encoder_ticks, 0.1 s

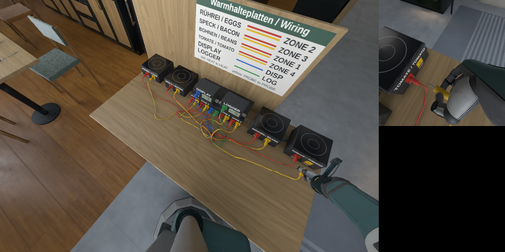R joints -56 38 105 14 85, 359 510 908, -34 57 -75, 83 -19 -52, 2, tips 19 34 106, 18 57 108, 6 46 63. Torso joints 646. Base. Head 108 62. Camera -81 234 1579, -15 45 -88, 95 31 0
1408,2478,3238,2202,3017,2,19,34,106,18,57,108,6,46,63,646,0,0,2048,3280,2753

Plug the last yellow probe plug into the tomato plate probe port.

1426,2528,3171,2241,2981,0,19,41,103,19,49,103,6,46,63,646,0,0,2048,3280,2753
